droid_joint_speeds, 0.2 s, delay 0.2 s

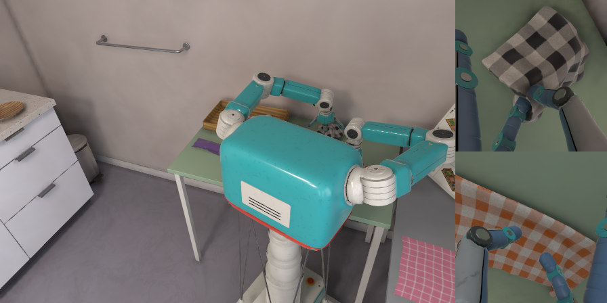R joints 84 38 -82 115 83 -81 5, 364 -81 81, 3 0 -100, 2 100 0, 32, tips 0 -23 123, 94 0 110, 0 22 123, -96 0 108. L joints 88 37 -90 81 74 -68 -92, 588 142 83, 34 7 -94, 88 33 35, 0, tips 0 6 123, 83 0 119, 0 -6 124, -85 0 118. Torso joints 422. Base. Camera -739 -462 1095, 56 55 -62, 64 -76 -9

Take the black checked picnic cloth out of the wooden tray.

[0.00, 0.00, 0.00, 0.00, 0.00, 0.00, 0.00, 0.75, 0.000, 0.000, 0.000, 0.000, 0.000, 0.000, 0.000, 0.000, 0.000, 0.000, 0.000, 0.000, -0.05, 0.14, -0.07, 0.37, -0.22, 0.01, 0.28, 1.00, 0.000, 0.000, 0.000, 0.000, 0.000, 0.000, 0.000, 0.000, 0.000, 0.000, 0.000, 0.000, -0.001, 0.000, 0.000, 0.00]
